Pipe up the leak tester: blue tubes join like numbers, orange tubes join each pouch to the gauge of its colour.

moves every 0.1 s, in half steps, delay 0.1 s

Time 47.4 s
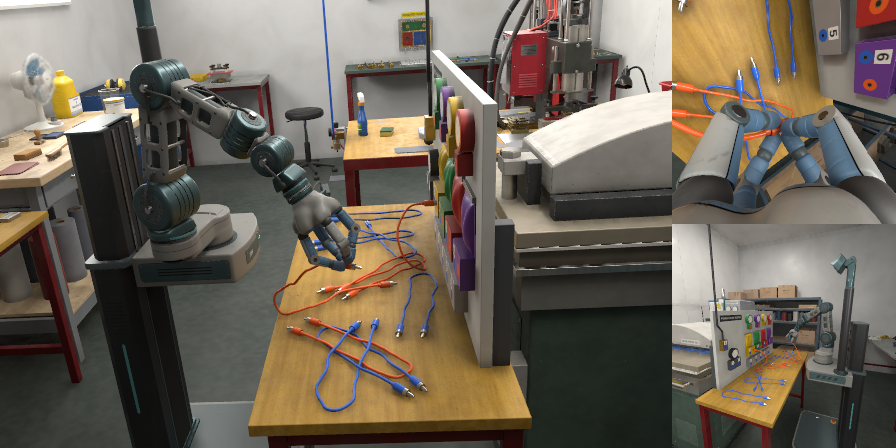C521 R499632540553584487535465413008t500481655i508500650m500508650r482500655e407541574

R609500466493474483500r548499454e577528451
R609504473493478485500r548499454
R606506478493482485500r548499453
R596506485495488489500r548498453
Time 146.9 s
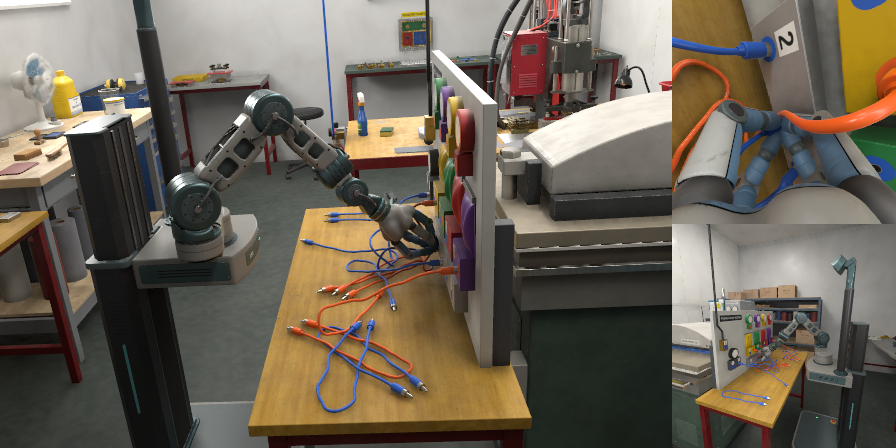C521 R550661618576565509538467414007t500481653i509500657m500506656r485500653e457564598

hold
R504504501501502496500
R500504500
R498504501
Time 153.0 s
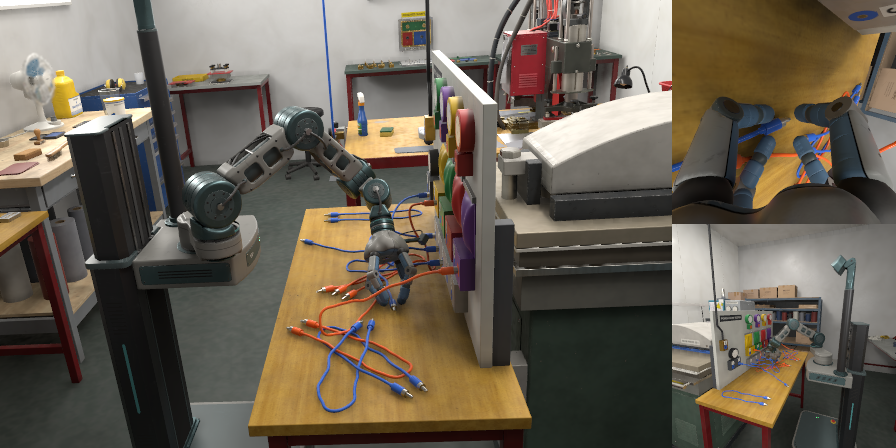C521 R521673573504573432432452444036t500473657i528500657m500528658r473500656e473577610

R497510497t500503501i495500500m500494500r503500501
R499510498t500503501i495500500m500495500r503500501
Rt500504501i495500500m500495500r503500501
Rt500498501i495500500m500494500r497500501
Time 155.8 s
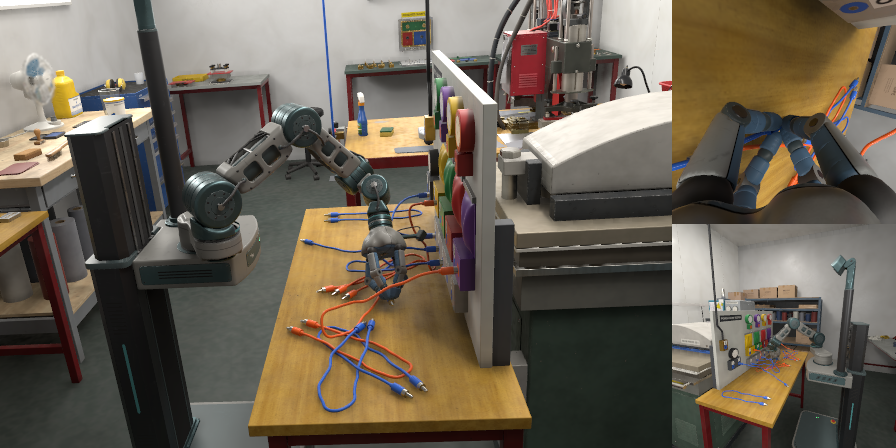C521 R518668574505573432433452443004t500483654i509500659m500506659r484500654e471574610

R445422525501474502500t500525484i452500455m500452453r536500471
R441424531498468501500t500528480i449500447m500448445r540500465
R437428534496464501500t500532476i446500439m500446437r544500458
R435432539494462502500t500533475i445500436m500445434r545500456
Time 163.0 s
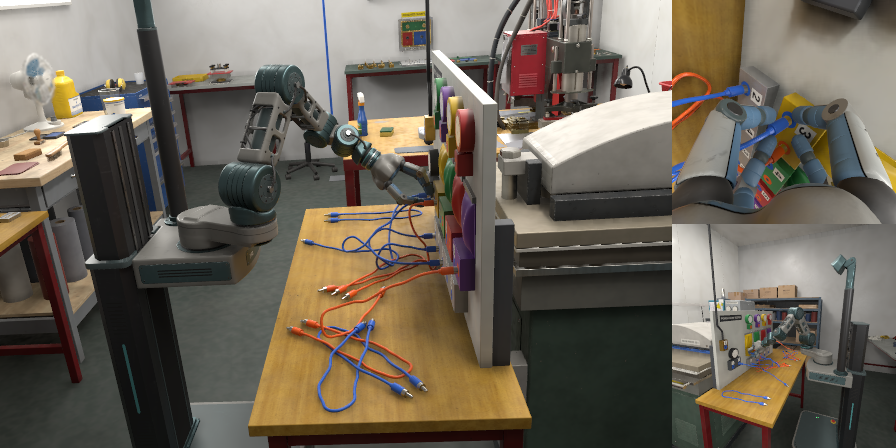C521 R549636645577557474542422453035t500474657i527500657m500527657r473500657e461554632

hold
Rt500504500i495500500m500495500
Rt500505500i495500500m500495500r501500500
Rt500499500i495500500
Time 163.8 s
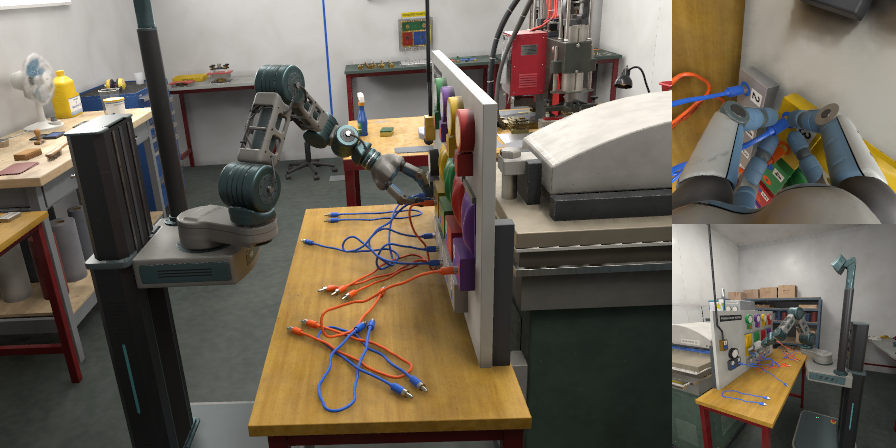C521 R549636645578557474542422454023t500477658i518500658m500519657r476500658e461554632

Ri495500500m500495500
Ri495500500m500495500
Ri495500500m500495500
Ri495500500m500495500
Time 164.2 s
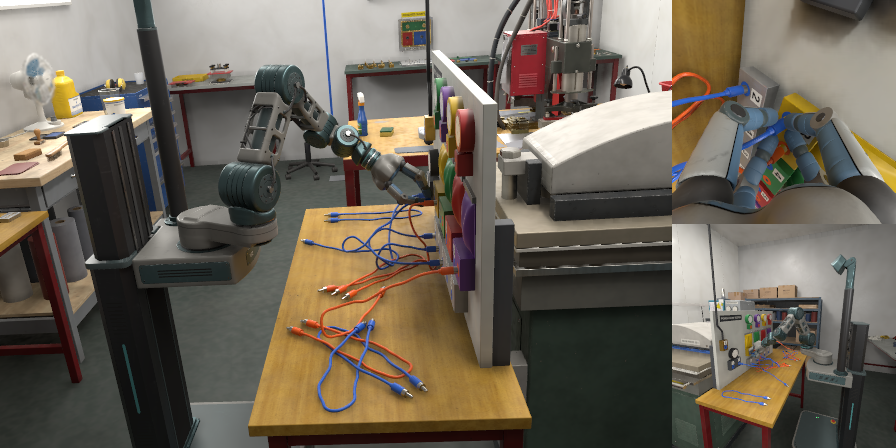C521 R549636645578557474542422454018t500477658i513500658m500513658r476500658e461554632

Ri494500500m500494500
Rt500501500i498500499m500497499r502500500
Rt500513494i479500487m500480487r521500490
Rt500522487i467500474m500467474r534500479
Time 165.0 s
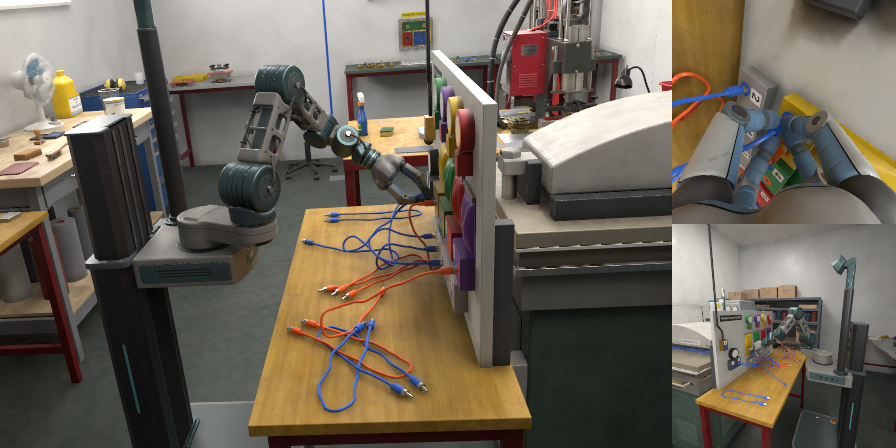C521 R549636645578557474542422454009t500481655i508500657m500509657r480500656e461554632

Rt500526484m500460464
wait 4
R498500501
hold
Rt500527483i458500460m500458461r543500466
Rt500531479i454500453m500455454r547500459
Rt500534476i451500446m500452447r550500453
Rt500535473i450500442m500451443r551500449
hold
Rt500535474
R503500501
R508502500
R513502500
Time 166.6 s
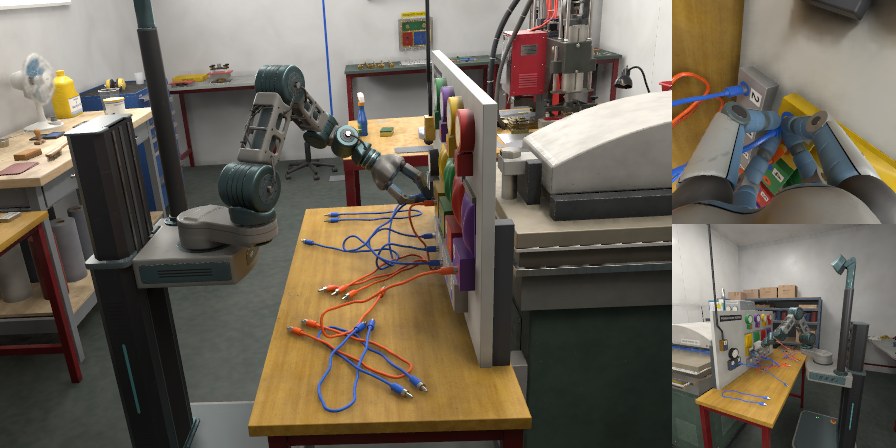C521 R549636645578557474542422454008t500481655i508500657m500508657r481500656e462554632

R519504500
R523504499
R525504499
R529506499
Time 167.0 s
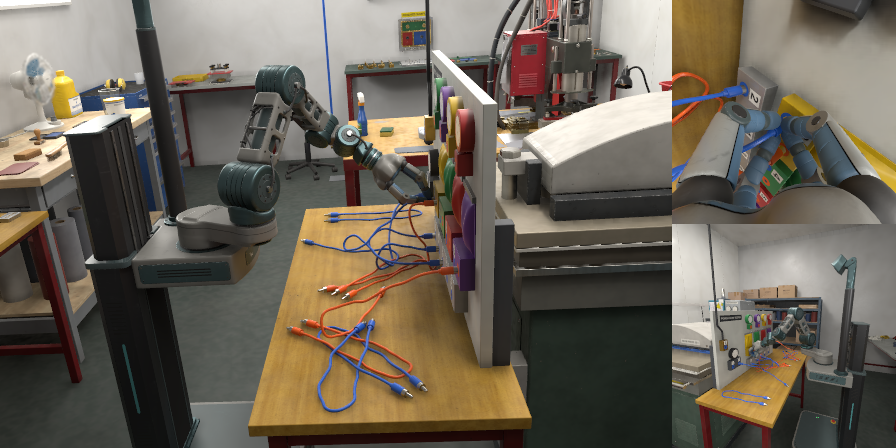C521 R550636645577557473542422454008t500481655i508500657m500508656r481500656e462554632

R533506498
R539508498
R543508497
hold
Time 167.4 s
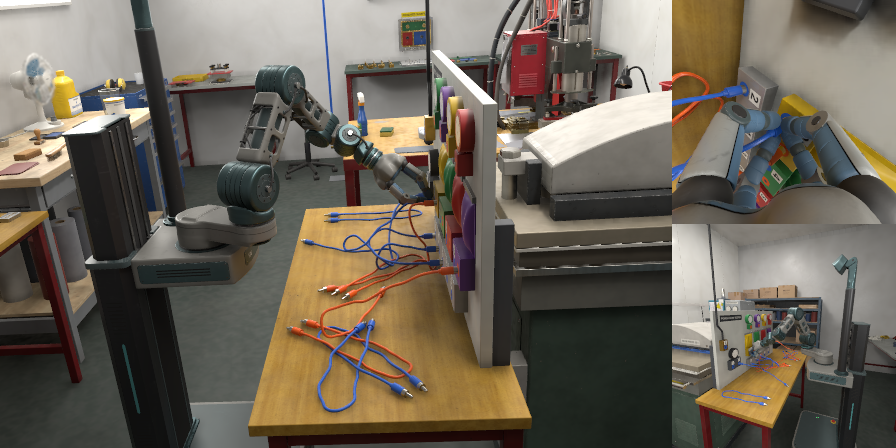C521 R550637645577558473543422454007t500481655i508500656m500508656r481500656e463554633

hold
R544508499
R546508498
hold
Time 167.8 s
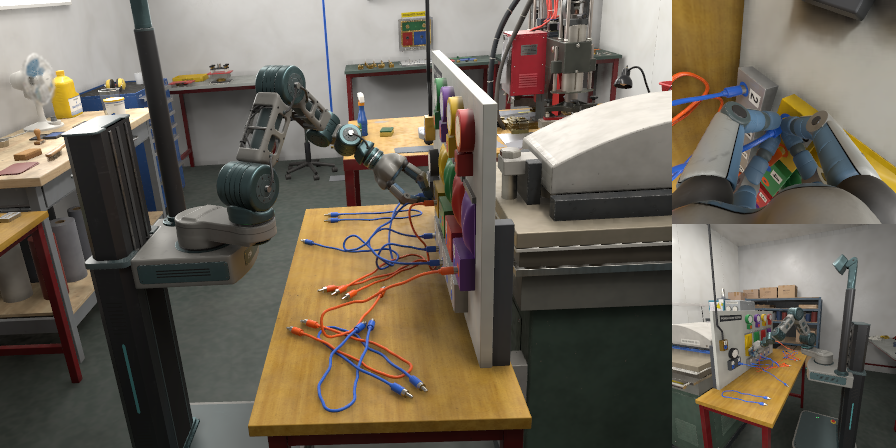C521 R551637645577558473543422454007t500482655i507500656m500508656r480500656e463554633

R541508498
R516506497
R496504499
R485502500
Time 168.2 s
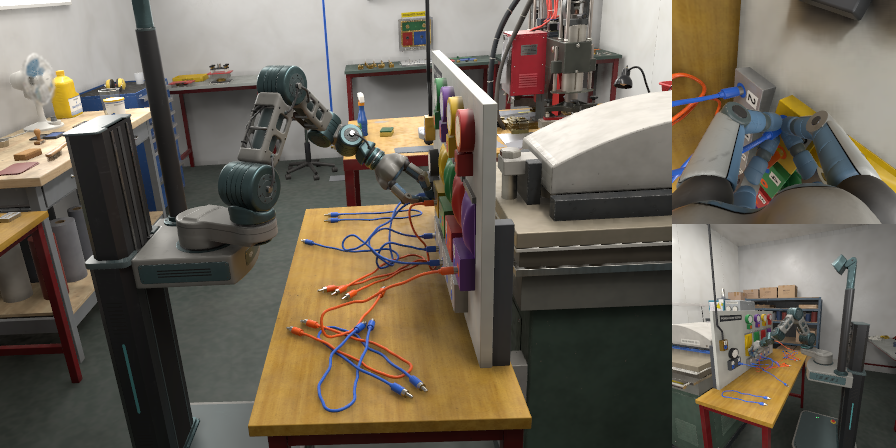C521 R552637645577558473542422454005t500483654i507500656m500508656r479500657e464554633

R481500500
R481500500
R484500501
hold
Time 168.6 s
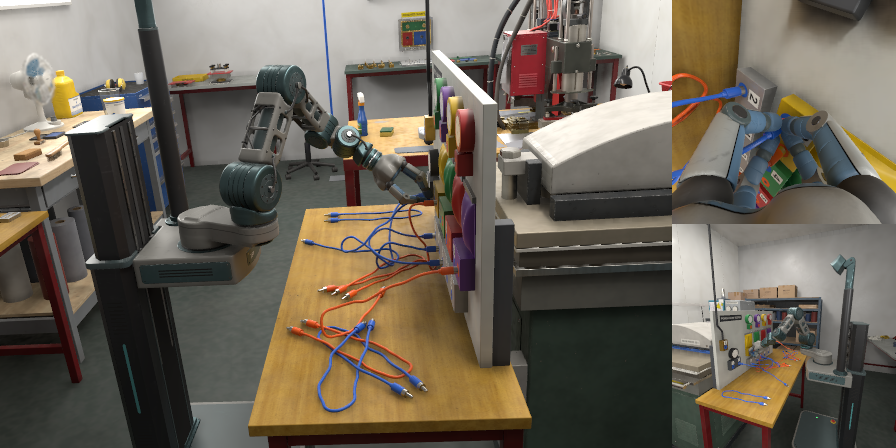C521 R550637645578557474542422454005t500484654i507500656m500508656r479500657e462554632

hold
Rt500530478i453500448m500453449r550500453
R499500498t500526483i457500458m500457458r546500462
R491498499t500523486i461500464m500461465r542500468
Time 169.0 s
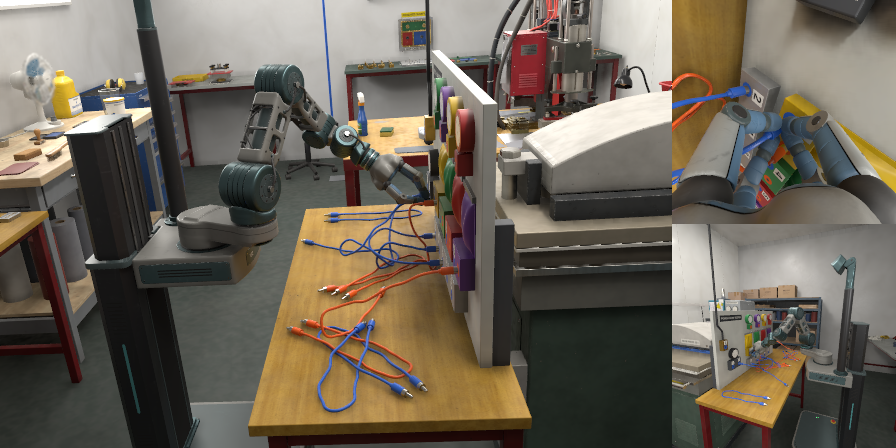C521 R548637646578557474542422454005t500484654i507500656m500508656r479500657e461553632

R483496499
R479494498
R480496498
R489498499
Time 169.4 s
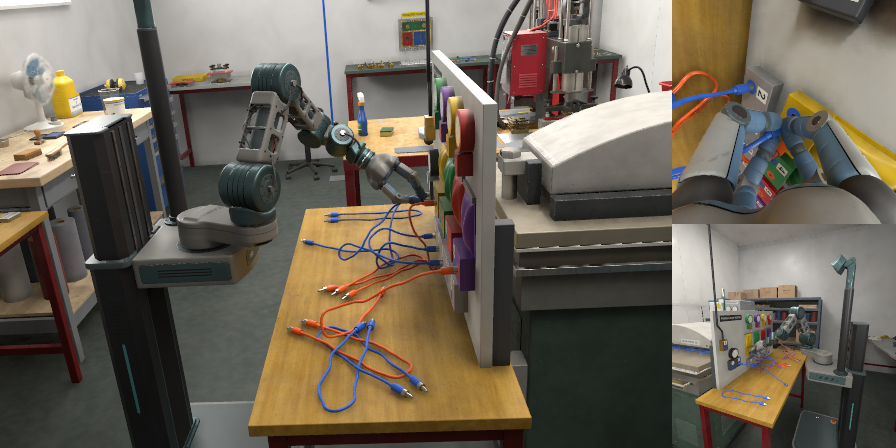C521 R545636645578557474542422454006t500483654i508500656m500508656r479500657e459552632

hold
hold
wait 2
R502498499
R506498500500502500500
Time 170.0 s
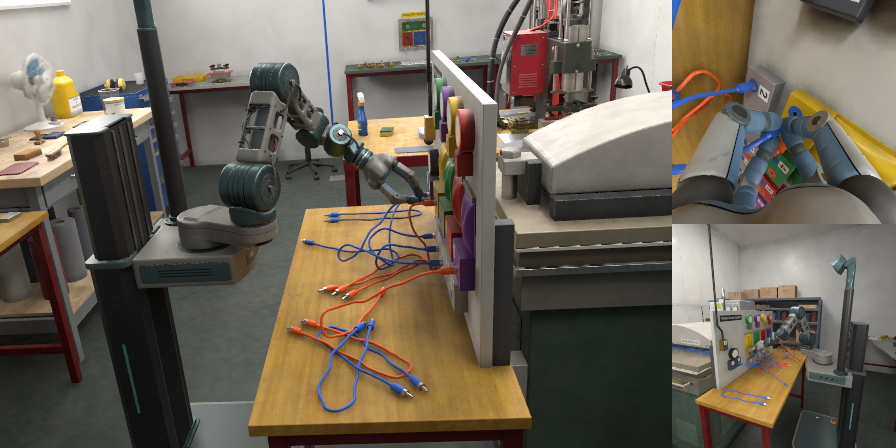C521 R544636645578557474542422454006t500483654i508500656m500508656r479500657e459552631

R510498499
R513500500
R511500501
R510500499
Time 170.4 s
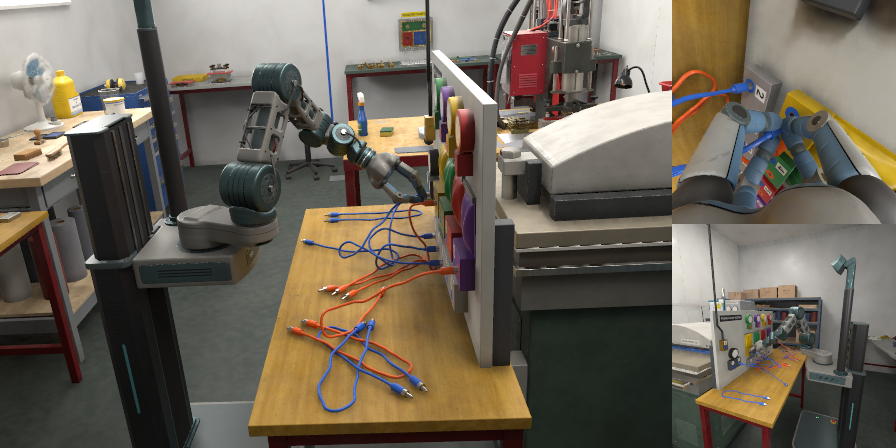C521 R546635645577557473542422453006t500483654i508500656m500508656r479500657e460552632

R510500499
R512500498
R513500500
R513500500t500525484i458500461m500459462r544500465
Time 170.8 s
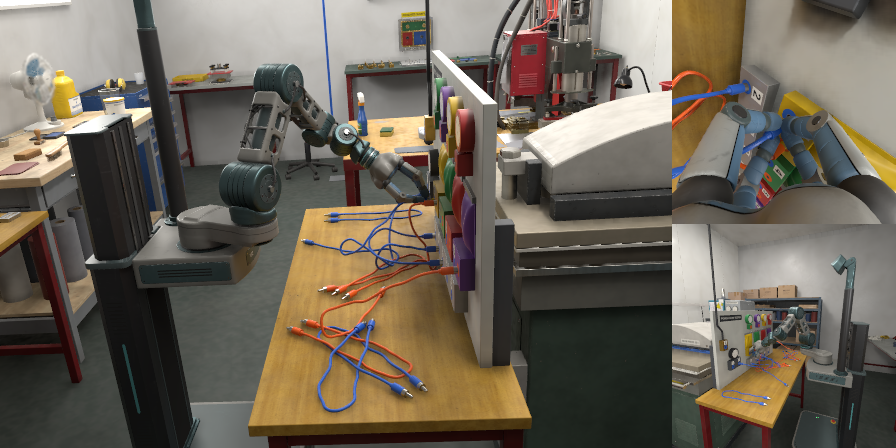C521 R549636645577558473542422453006t500483654i508500656m500508656r479500657e461553632

R514500498t500528480i455500454m500455455r548500458
R516500497t500532477i452500447m500452448r551500452
R518500497t500533475i451500443m500451444r553500448
R518500497
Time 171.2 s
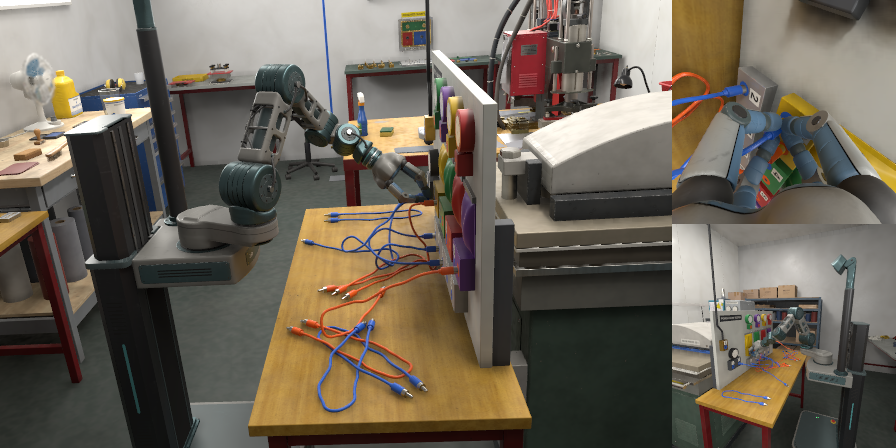C521 R550636645577558473542422453005t500484654i507500656m500508656r479500657e462553632

R518500497i451500444
R522502497
R526502496
R529502497
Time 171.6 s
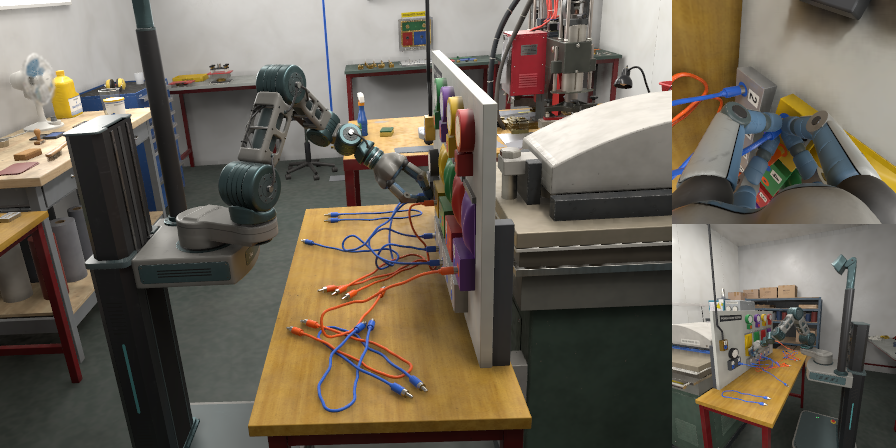C521 R551636645577558473542422453005t500484653i507500656m500508656r479500657e463554633

R524502497
R524500497
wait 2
R512500498
R502500499
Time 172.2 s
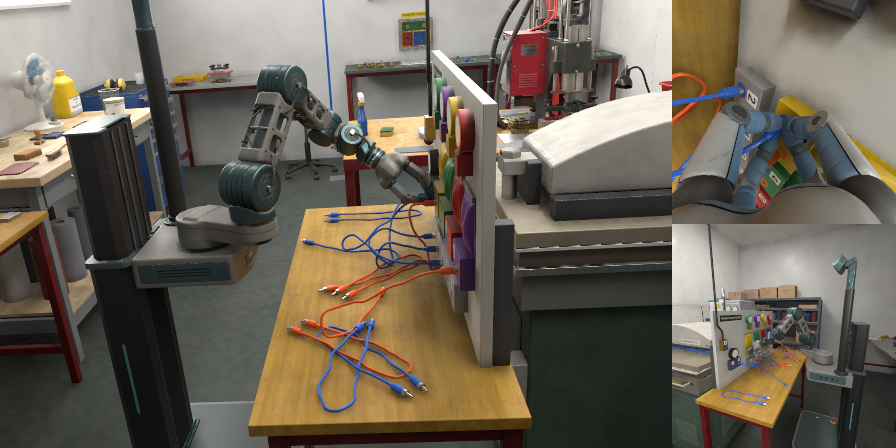C521 R552636645577558473543422454005t500484653i507500656m500508656r479500657e464554633

R496500499
R492500500
Rt500531478i452500447m500452448r551500452
hold
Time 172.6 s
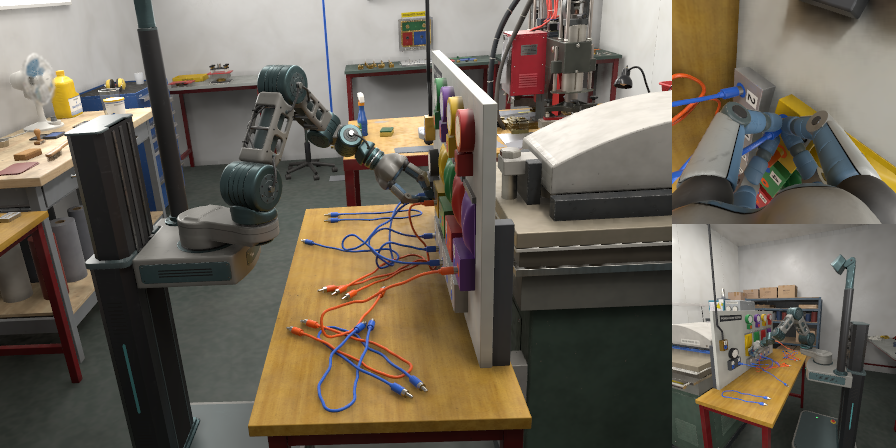C521 R551636645578557473541422453005t500484653i507500656m500508656r479500657e463554633

Rt500532476i451500444m500451445r552500449
hold
R498498501500500500500
hold
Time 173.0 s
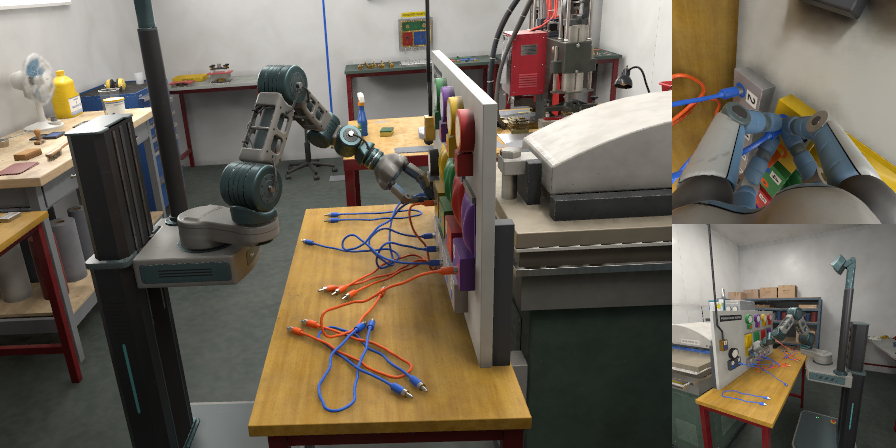C521 R551636645578557473541422453005t500484653i507500656m500508656r479500657e463554633

hold
hold
R500500500
hold
hold
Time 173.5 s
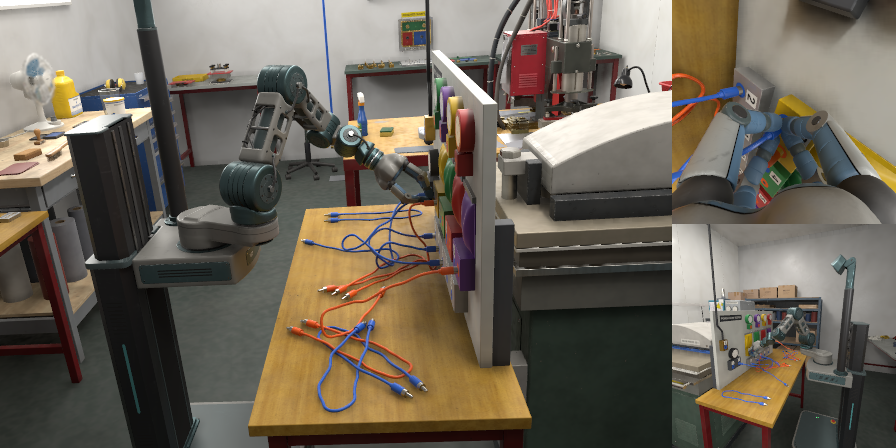C521 R551636645578557473541422453005t500484653i507500656m500508656r479500657e463554633

Ri452500444m500452445
Rt500531477i454500447m500454448r551500452
Rt500516491i474500479m500474479r530500482
Rt500499500i503500500m500503500r499500500
Rt500498500i505500500m500505500r498500500
Rt500498500i505500500m500506500r498500499
Ri504500500
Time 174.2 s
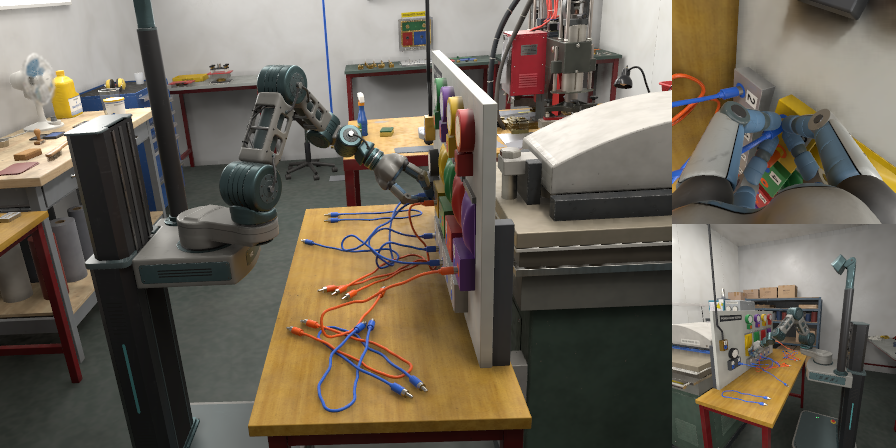C521 R551636646578557473541422453010t500481654i510500656m500511656r476500658e463554633

Rt500499499i504500500r500500499
R490496503501498502500t500491502i519500502m500519502r495500500
R474494510500496506500t500486503i522500502m500522502r494500500
R456490528501488516500i517500502m500517502r494500500
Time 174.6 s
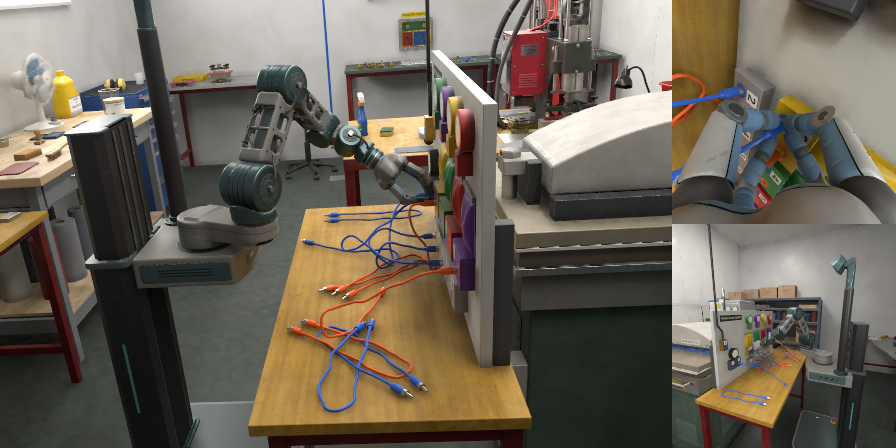C521 R551636646578557474542422453018t500479654i516500656m500516656r473500657e462553632

R448486550504478526500t500494502r496500500
R443484566507470536500t500497501i506500500m500506500r496500500
R439486580509462541500i504500500m500504500r497500500
R440488584506454540500r498500500
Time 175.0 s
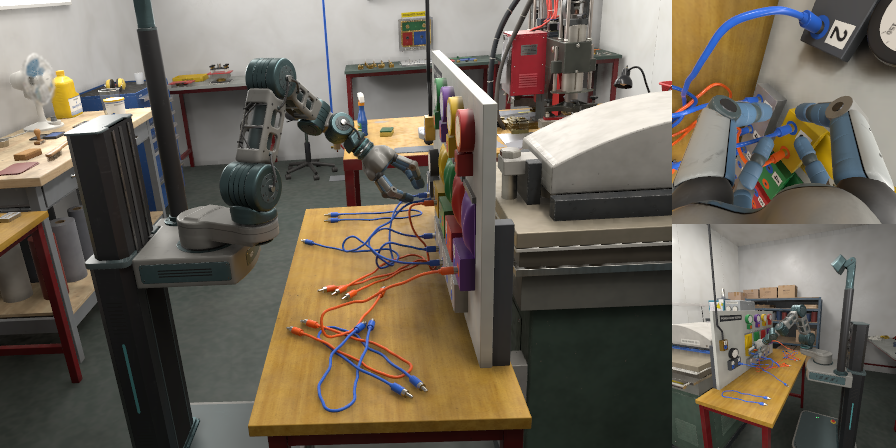C521 R540634655570570486560432459047t500467657i533500658m500533658r467500658e456548626

R440490575506450538500i501500500m500501500
R441496565502448535500m500499500
R439500554501444529500m500499500
R441506546499442523500i499500500
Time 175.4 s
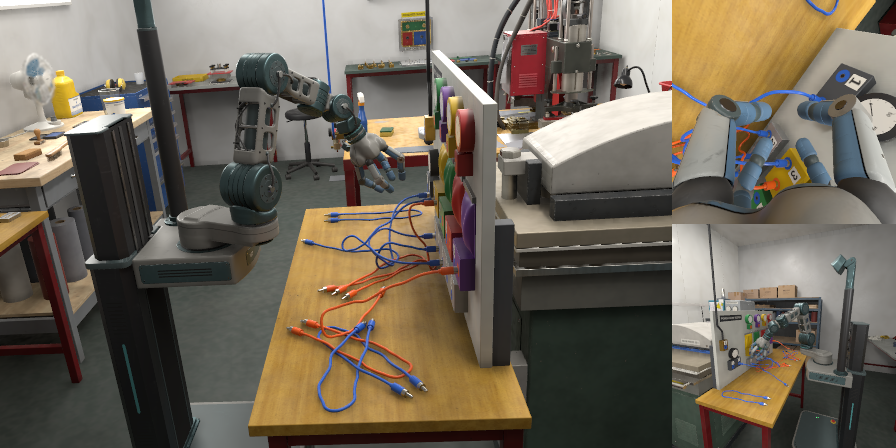C521 R527633672549587509587453483051t500466657i535500658m500536657r465500658e453544618

R440508537496442522500m500499500
R442512529495440518500
R444516522497438516500
R444520515498438513500
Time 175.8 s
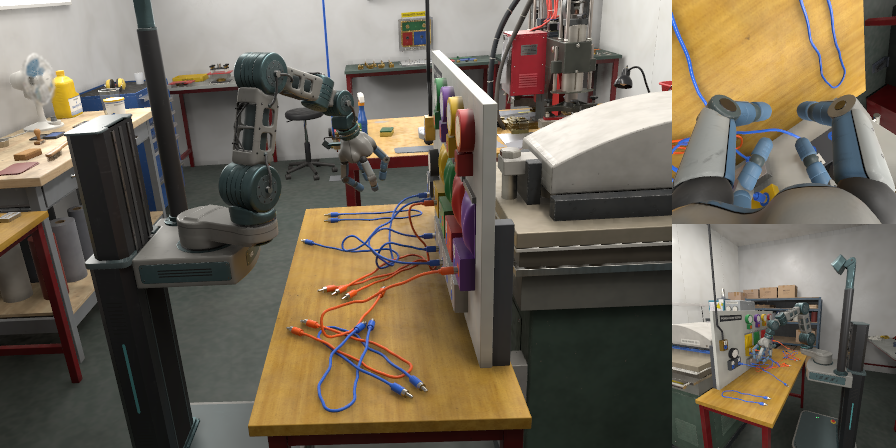C521 R513634680529593523591466523050t500466657i535500658m500535657r465500658e453544615

R445522511500440513500
R448526508504440513500
R451528503507440515500
R454532500511440515500
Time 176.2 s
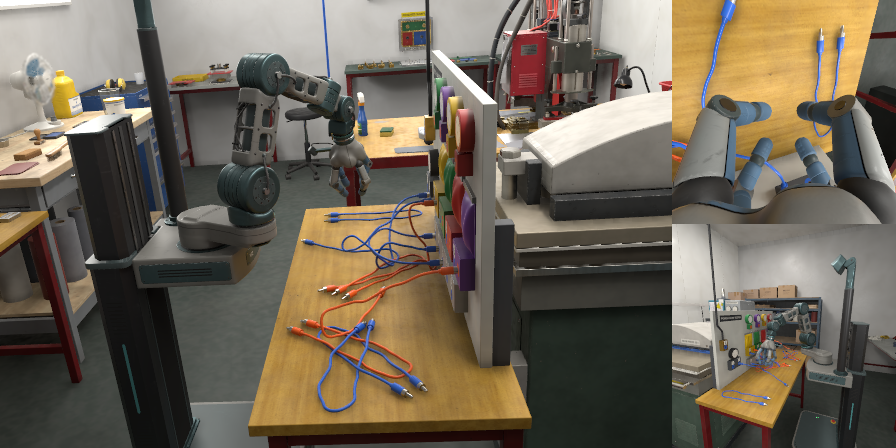C521 R501639683508595531575474561050t500466657i535500658m500534657r465500658e455545614

R455536497514442517500
R458540492517444516500
R459542490522444516500
R462544487524446518500
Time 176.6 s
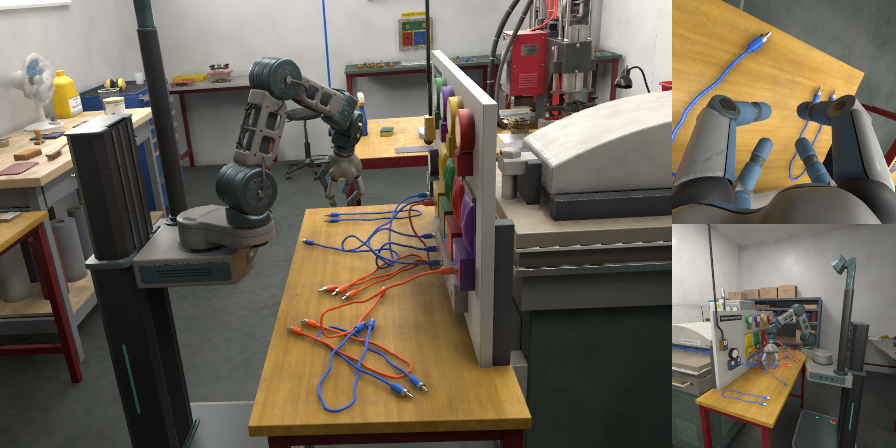C521 R491646683483591537546474585050t500466657i535500658m500534657r465500658e462548615

R464544486526450517500e564552505
R469540487528458516500
R472536486526466515500
R482528489520474511500
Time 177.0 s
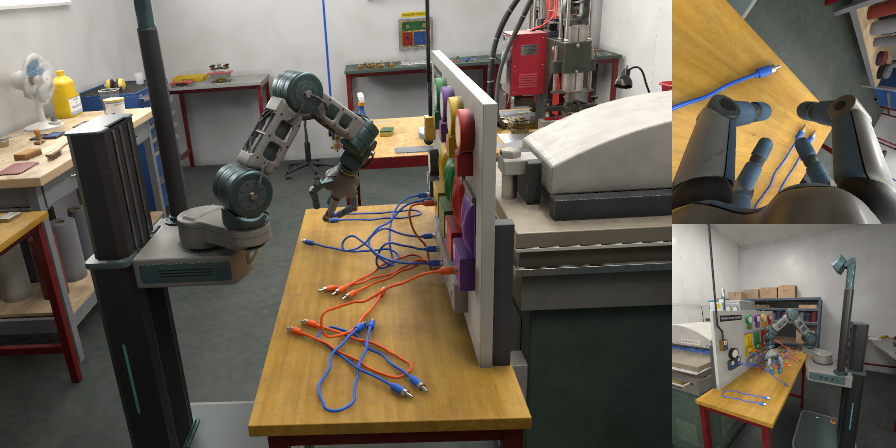C521 R482654681458580543517461590050t500466657i535500658m500534657r465500658e474557616

R487522492515482508500
R492512494509490503500
hold
hold
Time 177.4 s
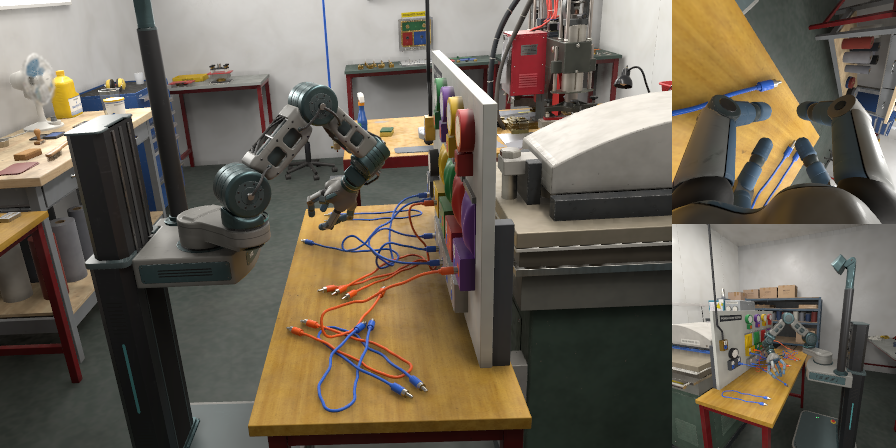C521 R479659679448572545507451587050t500466657i535500658m500534657r465500658e481564616

R496500501t500501500i498500500m500499500r501500500
R487502498501500502500t500505500i495500500m500495500r505500500
R473504494502498506500i495500500
R458510492502496508500t500505500i495500500m500495500r505500500
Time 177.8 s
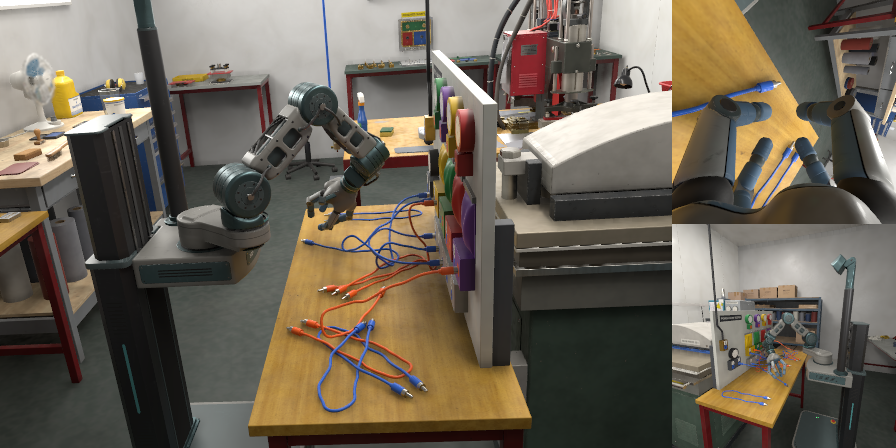C521 R477659679447572545507450587047t500467657i533500658m500533657r466500658e481564616

R449516491504496507500t500501500i498500500m500499500r502500500
R456530493504498507500t500508497i487500495m500488495r513500495
R470544492t500501500i498500500m500499500r501500500
R486548496501498502500t500508497i488500495m500488495r512500495
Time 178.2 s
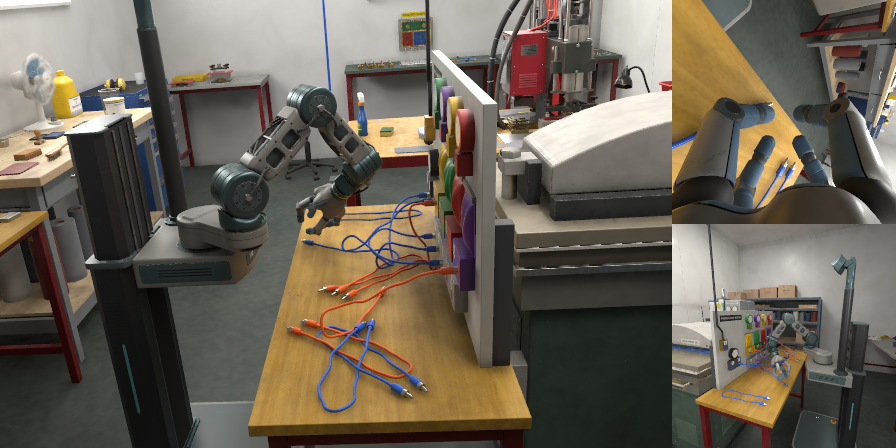C521 R467664677442567546508448585032t500474656i525500656m500526656r475500656e482567617

R496542499t500497502i503500502m500504502r496500502
R500530500i504500502m500503502
R500522500
R500512500
